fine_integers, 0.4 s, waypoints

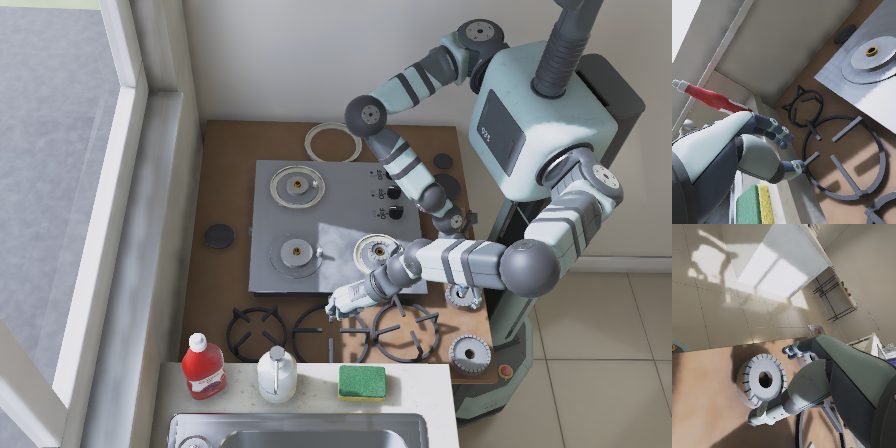R 192 133 44, -1 1 -100, -18 98 1, 81, tips 13 -9 103, 20 87 105, 5 88 105, -8 34 55. L 508 152 161, 0 0 -100, -96 26 1, 26, tips 12 -20 105, 20 -58 105, 5 -59 105, -8 -34 55. Base. Camera 853 742 1429, -26 -52 -81, -93 37 6
19178,13295,4365,2788,-31204,-137,8060,1259,-934,10324,1979,8661,10517,504,8837,10488,-815,3353,5548,50770,15159,16079,19069,-24943,-80,2625,1227,-1967,10479,1992,-5845,10526,526,-5858,10489,-808,-3386,5510,0,0,0

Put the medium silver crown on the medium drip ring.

19184,13291,2255,2791,-31210,-160,8060,1313,-1003,10323,1986,8808,10456,501,8855,10485,-824,3384,5528,50773,15163,16080,19070,-24944,-87,2609,1210,-1973,10482,1989,-5840,10528,524,-5864,10486,-808,-3388,5451,13,-4,-1
